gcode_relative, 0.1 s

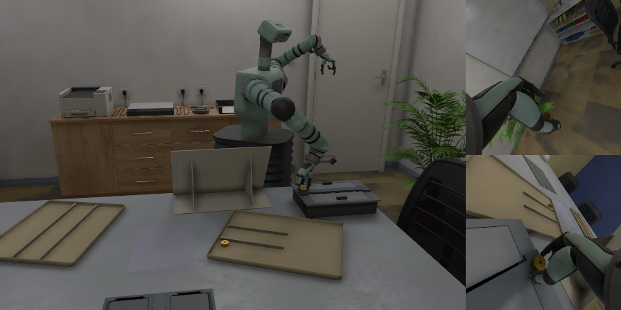R 325 -360 91, -1 0 -100, -56 -83 0, 21, tips 13 16 104, 13 63 105, 5 37 62. L 262 463 489, 0 0 -100, -100 0 0, 34, tips 12 -7 105, 12 -72 105, 5 -37 62. Base. Camera 632 -1883 742, -36 88 -31, 92 38 0

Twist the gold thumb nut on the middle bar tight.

T1 G91 G1 X0.0 Y0.0 Z0.0 A0.0 B0.0 C0.0 S15.5
T1 M100 (thumb) 0.0 2.0 0.0
T1 M100 (index) 0.0 -1.0 0.0
T2 G91 G1 X0.0 Y0.0 Z0.0 A0.0 B0.0 C0.0 S34.1
